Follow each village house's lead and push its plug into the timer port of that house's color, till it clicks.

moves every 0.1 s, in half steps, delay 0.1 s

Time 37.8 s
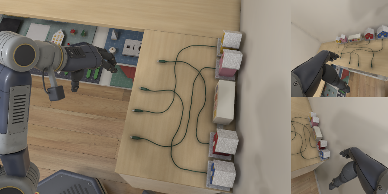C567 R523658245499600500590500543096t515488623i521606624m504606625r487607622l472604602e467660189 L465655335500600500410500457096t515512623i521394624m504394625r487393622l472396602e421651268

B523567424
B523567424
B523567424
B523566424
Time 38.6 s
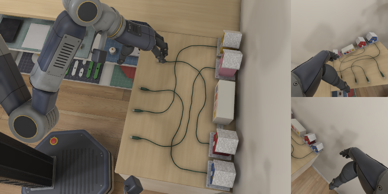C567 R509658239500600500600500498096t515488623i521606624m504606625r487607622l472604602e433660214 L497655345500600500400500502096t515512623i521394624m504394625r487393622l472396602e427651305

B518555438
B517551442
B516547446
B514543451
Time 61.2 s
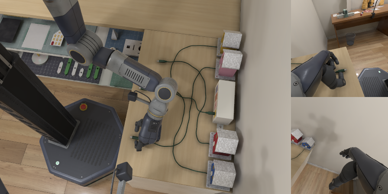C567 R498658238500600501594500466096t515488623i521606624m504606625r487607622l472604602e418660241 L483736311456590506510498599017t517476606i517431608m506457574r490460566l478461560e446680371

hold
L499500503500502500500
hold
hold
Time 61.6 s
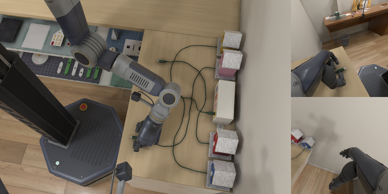C567 R498658238500600501594500466096t515488623i521606624m504606625r487607622l472604602e418660241 L483737311457590508517499599017t517476606i517431608m506457574r490460566l478461560e448679370

L498508501499500498500t501495500i501505500
L498516501
L497518503t500496500i500505500
L499518503t500498500i500505500
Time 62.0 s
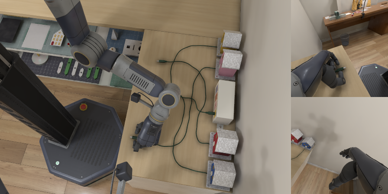C567 R498658238500600501594500466096t515488623i521606624m504606625r487607622l472604602e418660241 L482741311457590508517500598010t518471606i518436608m507457574r490460566l478461560e448679370

L499512503t500498500i501505500
L501506502t500498500i501505500
Lt500497500i501505500
Lt499496500i500505500
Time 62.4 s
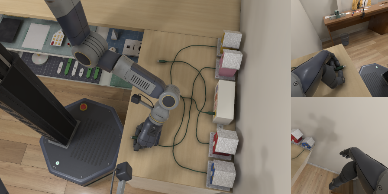C567 R498658238500600501594500466096t515488623i521606624m504606625r487607622l472604602e418660241 L483742311457590508517500599005t518469606i519441608m507457574r490460566l478461560e448679370

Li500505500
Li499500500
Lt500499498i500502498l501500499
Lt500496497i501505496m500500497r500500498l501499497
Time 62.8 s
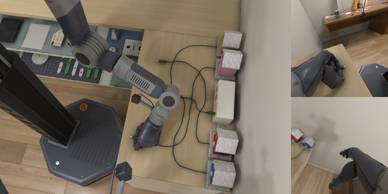C567 R498658238500600501594500466096t515488623i521606624m504606625r487607622l472604602e418660241 L483742311457590508517500599002t517467606i518443608m507457574r490460566l478461560e448679370

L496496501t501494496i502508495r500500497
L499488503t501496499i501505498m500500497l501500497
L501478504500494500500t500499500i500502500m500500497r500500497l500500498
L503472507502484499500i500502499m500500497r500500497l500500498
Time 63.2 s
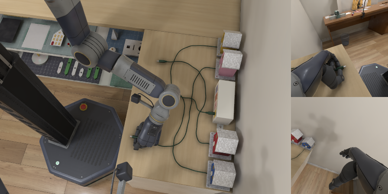C567 R498658238500600501594500466096t515488623i521606624m504606625r487607622l472604602e418660241 L483740311457590507515499599001t518466606i519444608m507457570r490460562l479461556e447680370

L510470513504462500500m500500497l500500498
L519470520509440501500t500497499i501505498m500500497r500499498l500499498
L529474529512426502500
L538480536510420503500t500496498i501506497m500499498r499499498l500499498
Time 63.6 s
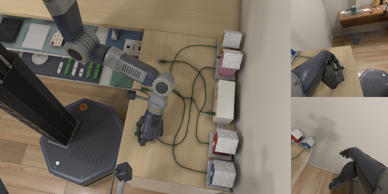C567 R498658238500600501594500466096t515488623i521606624m504606625r487607622l472604602e418660241 L487734314457590495474493596001t518466606i519444608m507456566r491459560l479460554e438683379

L547488542510416504500t500495498i501507497m500499498r499499498
L553492546509416507500t500494497i501507496m500499498r500499498l500499498
L555494547508416510500t500493497i501508496m500499498r500499498
L558496548508416510500t501492496i502509495
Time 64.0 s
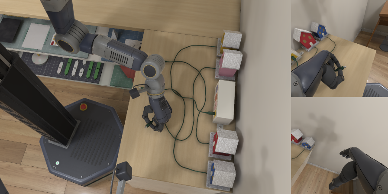C567 R498658238500600501594500466096t515488623i521606624m504606625r487607622l472604602e418660241 L499731323462589474422484560001t518466606i519445608m507455564r490458557l478459552e429684388

L557496546506416510500m500500499r500499499
L556498544504416511500
L559500541501416513500t500492496
L561500538500416511500
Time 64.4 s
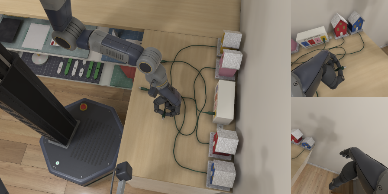C567 R498658239500600501594500466096t515488623i521606624m504606625r487607622l472604602e418660241 L513731332477587457403475501001t518466607i519445609m507455563r490458556l478459551e428684389

L562502536498416512500
L560504532496416512500
L561504527496416510500
L558504522493416509500e536490440
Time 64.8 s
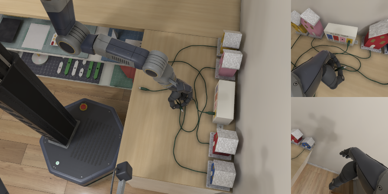C567 R498658238500600501594500466096t515488623i521606624m504606625r487607622l472604602e418660241 L530732340505585447429465439001t518466607i519445609m507455563r490458556l478459551e434684382

L551504514492422507500
L544504508491430506500
L541504505493440505500t500494497i501507495r499499499
L535502501494450502500t500496498i500505497
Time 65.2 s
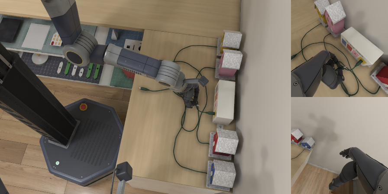C567 R498658238500600501594500466096t515488623i521606624m504606625r487607622l472604602e418660241 L540733341525582449465459416001t518466607i519445609m507455563r490457556l478459551e442680369

L526502500496464501500t500497498i500504497r499500500
L520502501496474501500m500500501r500500501
L513500501497484499500l501500501
L507498501m500500502r500500501
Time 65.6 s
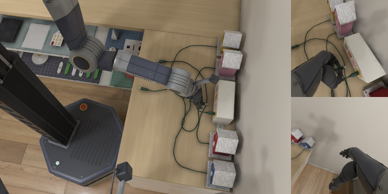C567 R498658238500600501594500466096t515488623i521606624m504606625r487607622l472604602e418660241 L546733341535581454484457411001t518466606i519444608m507455564r490457557l478459552e447677364

L503500501
L500500500500500500500
hold
hold
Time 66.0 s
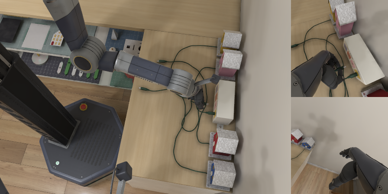C567 R498658238500600501594500466096t515488623i521606624m504606625r487607622l472604602e418660241 L546733341536581454484457411001t518466606i519444608m507455565r490457557l479459552e448677364

L504498500
L513498499
L517498500
L517498500
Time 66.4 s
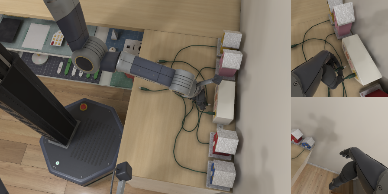C567 R498658238500600501594500466096t515488623i521606624m504606625r487607622l472604602e418660241 L549733340536581454484457411001t518466606i519444608m507455565r490457558l479459552e450676362

L514496499
L511498500
L509498501
L507498501
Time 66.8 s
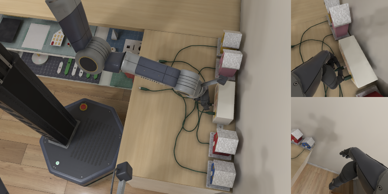C567 R498658238500600501594500466096t515488623i521606624m504606625r487607622l472604602e418660241 L552733340536581454484457411001t518466606i519444608m507455565r490457558l479459552e453674361

L506498500
L504498500
hold
Lt500497499i501506497
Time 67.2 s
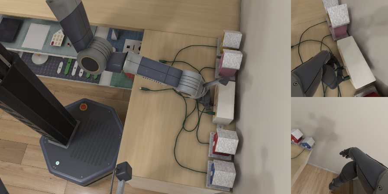C567 R498658238500600501594500466096t515488623i521606624m504606625r487607622l472604602e418660241 L553733340536581454484457411001t518466606i519444608m507455565r490457558l479459552e454674361

Lm500500499
Lt500496498i501507496r500500499l500500499
Lt500494497m500500498
L500498500i502508495
Lt501493497i502509495r500499499
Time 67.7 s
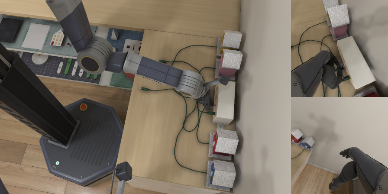C567 R498658238500600501594500466096t515488623i521606624m504606625r487607622l472604602e418660241 L553733340536581454484457411001t518466606i519445608m507455564r490457557l478459552e454674361

hold
Lt501492496i502510494
L502498499t502485492i503516489m500500501r500501501
L506496498t503477485i504522481
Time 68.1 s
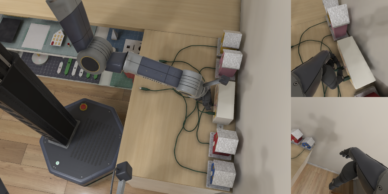C567 R498658239500600501594500466096t515488623i521606624m504606625r487607622l472604602e418660241 L553733340536581454484457411001t518466606i522444609m507455563r490457556l478459551e454674361

L509494494r499500500
L509496496t505476485i505523481m500500499r500499499
L511496496
L512496497498500501500
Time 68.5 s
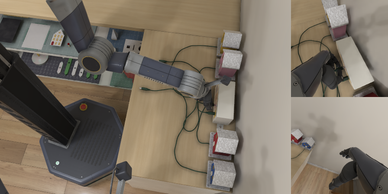C567 R498658238500600501594500466096t515488623i521606624m504606625r487607622l472604602e418660241 L554733339535582454484457411000t516465606i519444609m507455563r490457556l478459551e456673360

L514496497
L516496496
L516496498489500500500
L514494499475500501500
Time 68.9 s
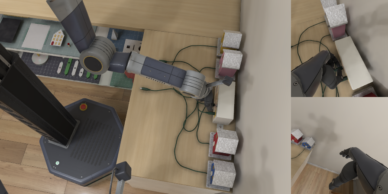C567 R498658238500600501594500466096t515488623i521606624m504606625r487607622l472604602e418660241 L555733339534581453485456412000t515464606i518444609m507455563r490457556l478459551e458672360

L511496500467500504500
L509496501467500504500
L503496501487500501500
L497496503515502494500
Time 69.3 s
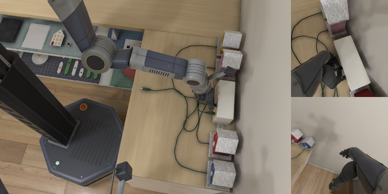C567 R498658239500600501594500466096t515488623i521606624m504606625r487607622l472604602e418660241 L555733339532571437487438423000t516464606i518444609m507455563r490457556l478459551e457673361

L493498503529502493500
L489498504532500494500
L489498504522498496500t504480488i505521483r500500499l500499499
Lt504482489i505520484
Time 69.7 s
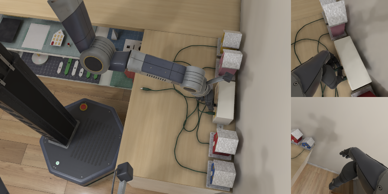C567 R499658238500600501594501466096t515488623i521606624m504606625r487607622l472604602e418660241 L555733339535581452484455412000t517465607i518445609m507455563r490457556l478459551e456673360

Lt504479487i506522482
Lt504477485i506523480
Lt503480488i505521484
L497500503t501491495i502510494
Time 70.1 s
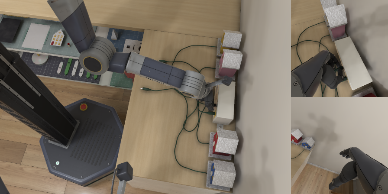C567 R499658238500600501594501466096t515488623i521606624m504606625r487607622l472604602e418660241 L555733339536581454484457411000t518465607i519445609m507455563r490457555l478458550e456673360

L501500502t500501500i500499500
L501498504t500502500i500498500
Lt501503501i500496500
L499498503t501504500i500496499
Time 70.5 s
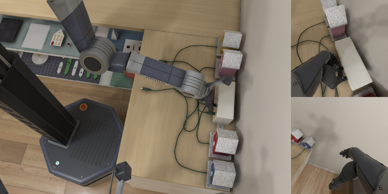C567 R498658238500600501594500466096t515488623i521606624m504606625r487607622l472604602e418660241 L555733339536581454484457411003t517467607i518443609m507455563r490457555l478458550e457672360

L497492503t500510499i499488499m500501504r500502504l500500502
L491482510t499510500i498489499m500502507r500501503l501502505
L485474517t499505500m500502508r500502507l501503506
L478470526501506502500t499500500m500500506r500500504l500501503
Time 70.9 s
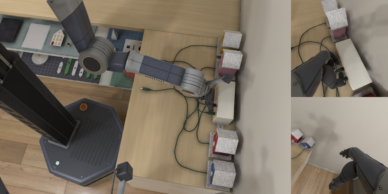C567 R499658238500600501594501466096t515488623i521606624m504606625r487607622l472604602e418660241 L554730341536581454484457411018t517477607i517431608m507457569r490459559l478460555e454674361

L471468535503514501500m499499505r500501503l501502503
L464472545504534499500r500500502l501501503
L462478550507556497500
L461482552509570494500m500500501r500500502
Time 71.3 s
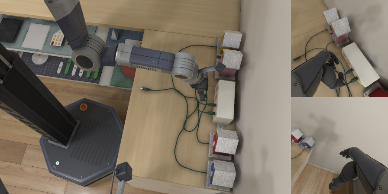C567 R498658238500600501594500466096t515488623i521606624m504606625r487607622l472604602e418660241 L546724350524583449462460417017t517476607i517430608m506456574r490459563l479461558e446679369

L459486553508578493500r500500502l500500501
L456490552508582493500l500500501
L458492551507582491500
L458496551506582489500
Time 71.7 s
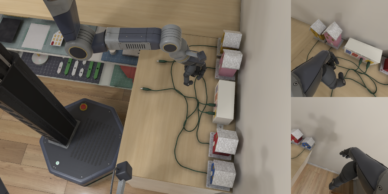C567 R498658239500600501594500466096t515488623i521606624m504606625r487607622l472604602e418660241 L536721361497585448418468452017t517476606i517430608m506457574r490459565l479461559e438683380

L458500551504582488500
L458504551502582488500r500501501
L457506549501582487500
L459510549499582487500
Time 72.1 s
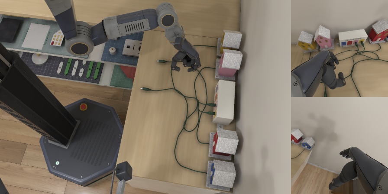C567 R498658239500600501594500466096t515488623i521606624m504606625r487607622l472604602e418660241 L526722373475588459403477509017t517475606i517430608m506457574r490460566l479461559e438683383

L459512549497582488500
L458516547494582490500
L458520545494582490500
L462524541492582490500
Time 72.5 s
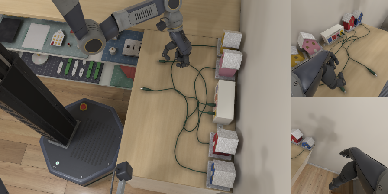C567 R498658239500600501594500466096t515488623i521606624m504606625r487607622l472604602e418660241 L516726384462589476426486565017t517475606i517430608m506457574r490460566l479461559e449682384

L467528537491580493500
L475530529491578495500
L482530520491576495500
L487526512492566497500
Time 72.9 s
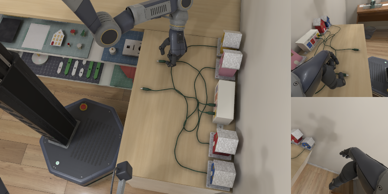C567 R499658239500600501594500466096t515488623i521606624m504606625r487607622l472604602e418660241 L510734391456590496482496598017t517475606i517430608m506457574r490460566l479461559e462677390

L490522506493554499500
L494516502493538499500
L496510501496522500500
L498504501500510500500
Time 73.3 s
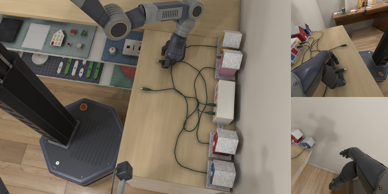C567 R498658239500600501594500466096t515488623i521606624m504606625r487607622l472604602e418660241 L509737392456590503506500600017t517475606i517430608m506457574r490460566l479461559e468674393

hold
L497500499
L497500499499500498500
hold
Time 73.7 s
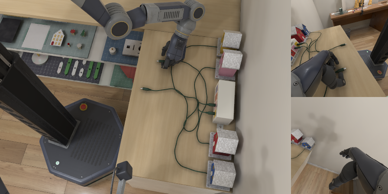C567 R498658239500600501594500466096t515488623i521606624m504606625r487607622l472604602e418660241 L510737392457590504508499600017t517475606i517430608m506457574r490460566l479461559e468674393

Lt500498500i500503500
L497506499500504500500t501495500i501505500
L497514499498506501500i501505500
L497518499498506501500i501505500
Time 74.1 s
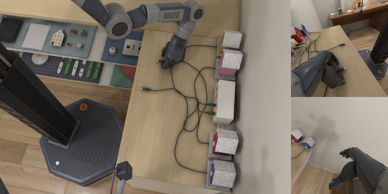C567 R498658239500600501594500466096t515488623i521606624m504606625r487607622l472604602e418660241 L509739392457590504511500599011t517471607i518435608m506457574r490460566l479461559e469673393

L497518499i500505500
L500514500t500499500i500505500
L498506501t500498500i501505500
L498502501t500497500i501506500
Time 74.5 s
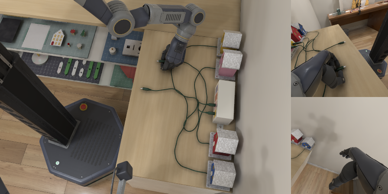C567 R498658239500600501594500466096t515488623i521606624m504606625r487607622l472604602e418660241 L510742392457590505512500599007t518470606i518440608m506457574r490460566l479461559e471672394

Lt500496500i501506500
Li500505500
Lt500500499i500501499
Lt500497498i500503497m500500499r500499499l500500499
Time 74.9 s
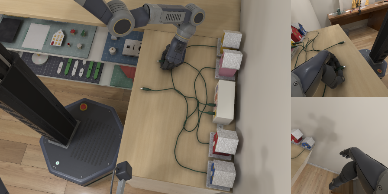C567 R498658239500600501594500466096t515488623i521606624m504606625r487607622l472604602e418660241 L510742392457590505512500599003t518468606i519444608m506457574r490460566l479461559e471672394

Lt500494497i501506496m500500497r500500497l500500497
L498496501t500495498i501505497l501500497
L498490501t500499499i501503499m500500497r500500497
L497480499500494500500m500500497r500500497l501499497
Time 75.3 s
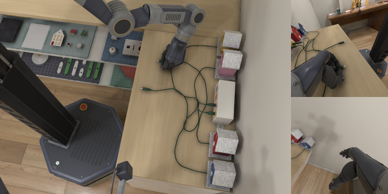C567 R499658239500600501594501466096t515488623i521606624m504606625r487607622l472604602e418660241 L510741392457590505512500599001t518466606i519444608m506457571r490460563l479461557e471672394

L499474496502486499500m500500497e487508484
L503470490504468500500m500500497r500500497
L506468483509446501500
L509472475512430502500i500503498m500500497r499499498l500499499
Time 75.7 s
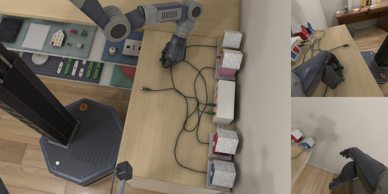C567 R499658239500600501594500466096t515488623i521606624m504606625r487607622l472604602e418660241 L511735389457590497486496599001t518466606i519444608m506456568r491460560l479460554e464676389

L513480467510422504500t500498499i500504498l500499499
L519486460509418505500t500497499m500499497r500499498l500499498
L523490454509416507500t500496498i501505497r500499498
L524494452508418510500i501506497m500499498r500499498l500499498
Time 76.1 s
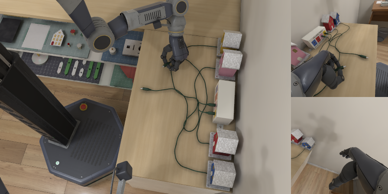C567 R498658239500600501594500466096t515488623i521606624m504606625r487607622l472604602e418660241 L515732380461589479432487572001t518466606i519444608m506456564r490459558l479459552e449681383

L525496449506418510500t500495497i501507496
L527496450506416510500r500499499
L528496452504418509500t501494497i502509496m500500499r500499499
L529498454500420511500t501493497
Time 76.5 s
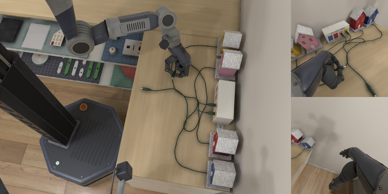C567 R498658239500600501594500466096t515488623i521606624m504606625r487607622l472604602e418660241 L522731368473588461404478517001t518466606i519445608m506455563r490458557l478458551e434684385

L532500455498420512500
L534502456498418512500
L538504459496416512500
L539504463494416511500
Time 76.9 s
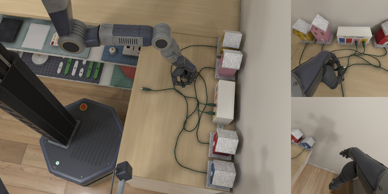C567 R498658239500600501594500466096t515488623i521606624m504606625r487607622l472604602e418660241 L531731358493586449414469459001t518466606i520445609m506455563r490458556l478458551e433684385

L539504467493418509500
L537504474492422507500
L535504480491428506500e539488446
L531504486491436504500
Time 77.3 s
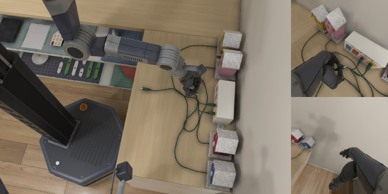C567 R498658238500600501594500466096t515488623i521606624m504606625r487607622l472604602e418660241 L540732351519583448453461421001t518466606i520445609m506455563r490458556l478458551e440682375

L525502488493448503500t500494497i500508495
L521502494494460502500t501496497i500506496r499499499
L518502497496472501500t500498499i500505498r499499500
L513500499498482501500m500500501r500500501l500500501
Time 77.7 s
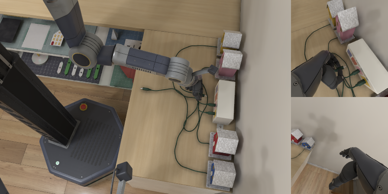C567 R498658238500600501594500466096t515488623i521606624m504606625r487607622l472604602e418660241 L546733349534581453480457412001t518466606i519445608m506455563r490457556l478458551e446679368

L506500500m500500502l500501501
L503500501500498500500i501505497
hold
hold
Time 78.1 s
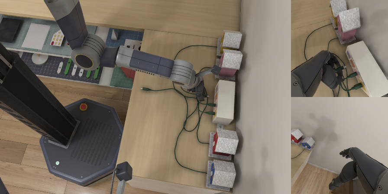C567 R498658238500600501594500466096t515488623i521606624m504606625r487607622l472604602e418660241 L548733349536581454484457411001t518466607i519445609m506455564r490457557l478459552e448678367

L507500501500498500500
L513500501
L517498500499498498500
L517498500499498498500
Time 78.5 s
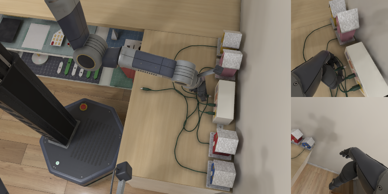C567 R498658238500600501594500466096t515488623i521606624m504606625r487607622l472604602e418660241 L550733349536581454485457411001t518466607i519445609m506455564r490457557l478459552e450677365

L515498500
L511500500500498500500
L508500499
L506498500
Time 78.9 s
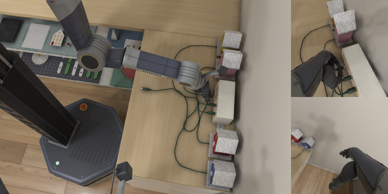C567 R498658238500600501594500466096t515488623i521606624m504606625r487607622l472604602e418660241 L554734348537581455486457411001t518466607i519445609m506455564r490457557l478459552e453676364

L504498500
L504496500499502498500
hold
L503498501t501496498i501506497
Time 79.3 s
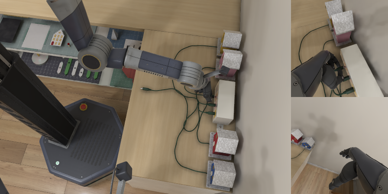C567 R498658238500600501594500466096t515488623i521606624m504606625r487607622l472604602e418660241 L554733348537581454485457411001t517466607i519445609m506455564r490457557l478459552e454675364

Li501506496
Lt501495497i501507495m500500499r500500499l501499499
Lt501492496i502510494
L504496499t502485492i503516490m500500501r499500500l501500500
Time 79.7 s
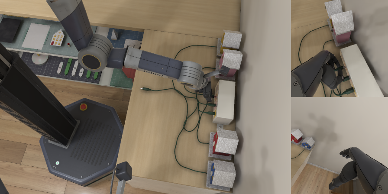C567 R498658238500600501594500466096t515488623i521606624m504606625r487607622l472604602e418660241 L555733348537581454485457411001t517466606i519445608m506455564r490457557l479458551e454675364

L507496497t503477486i505522483m500500501
L510494498t504477485m500500499
L512494497499502498500t504476485i505523482r500499499
L514494497l500499499
